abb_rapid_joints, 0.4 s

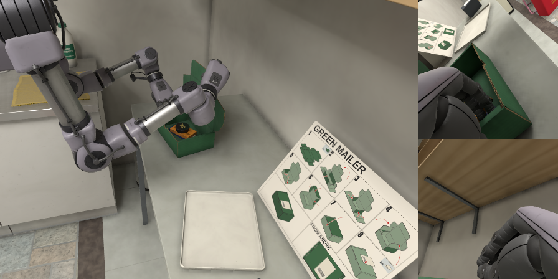R joints 7 2 108 92 -42 -46, 560 -57 311, 46 85 -26, 50 0 87, 0, tips 15 41 124, 21 51 125, 5 48 125, -12 41 60, -27 39 54. L joints 8 -10 100 28 -98 -85, 443 108 61, 15 -2 -99, -1 100 -2, 33, tips 15 -22 124, 23 -70 125, 5 -70 126, -11 -40 66, -27 -38 60. Torso joints 596. Base. Camera 51 -904 722, 43 69 -59, 87 -49 7
T_ROB_R: MoveAbsJ [6.9,1.6,107.9,91.8,-42.4,-46.4], vmax, fine, tool0;
T_ROB_R: g_MoveTo 0.0;
T_ROB_R: Set_thumb [15.0,41.0,123.6];
T_ROB_R: Set_index [20.8,51.3,125.2];
T_ROB_R: Set_middle [5.0,48.5,124.8];
T_ROB_R: Set_ring [-11.6,41.4,59.9];
T_ROB_R: Set_little [-27.4,38.7,54.5];
T_ROB_L: MoveAbsJ [7.7,-10.0,100.1,28.4,-98.1,-85.3], vmax, fine, tool0;
T_ROB_L: g_MoveTo 33.1;
T_ROB_L: Set_thumb [15.0,-21.9,124.0];
T_ROB_L: Set_index [22.6,-70.3,125.2];
T_ROB_L: Set_middle [5.0,-69.7,125.5];
T_ROB_L: Set_ring [-11.3,-40.3,65.6];
T_ROB_L: Set_little [-27.1,-37.7,59.6];
Set_torso [595.6];
Set_base [0.0,0.0,0.0];

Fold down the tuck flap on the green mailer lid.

T_ROB_R: MoveAbsJ [6.7,1.9,106.4,94.0,-42.4,-49.0], vmax, fine, tool0;
T_ROB_R: Set_thumb [15.9,44.8,122.5];
T_ROB_R: Set_index [20.7,49.0,124.3];
T_ROB_R: Set_middle [5.0,47.9,124.6];
T_ROB_R: Set_ring [-11.5,41.7,60.1];
T_ROB_R: Set_little [-27.4,38.7,54.6];
T_ROB_L: g_MoveTo 20.6;
T_ROB_L: Set_thumb [15.0,-26.9,124.0];
T_ROB_L: Set_index [22.3,-63.2,125.2];
T_ROB_L: Set_middle [5.0,-61.0,125.5];
T_ROB_L: Set_ring [-11.6,-40.3,65.3];
T_ROB_L: Set_little [-27.1,-37.7,59.7];
Set_base [-0.1,0.0,0.0];
